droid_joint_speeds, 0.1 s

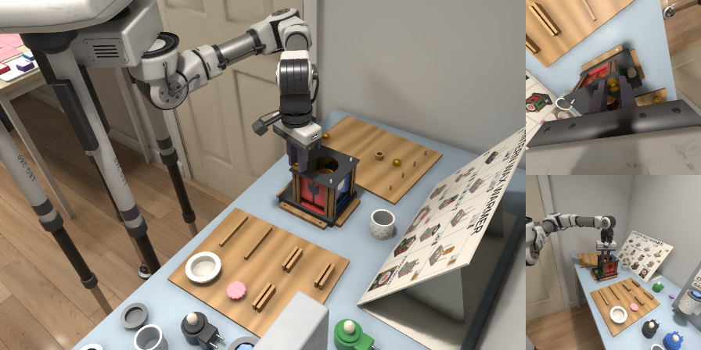R joints -41 96 77 127 77 97 48, 585 -147 145, 0 0 -100, -71 71 0, 22. Torso joints 592. Base. Camera 647 -860 754, -15 73 -66, 99 13 -8

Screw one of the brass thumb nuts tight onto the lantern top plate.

[-0.03, 0.15, 0.06, 0.01, -0.07, -0.14, 1.99, 1.00, -0.002, 0.000, 0.000, 0.00]
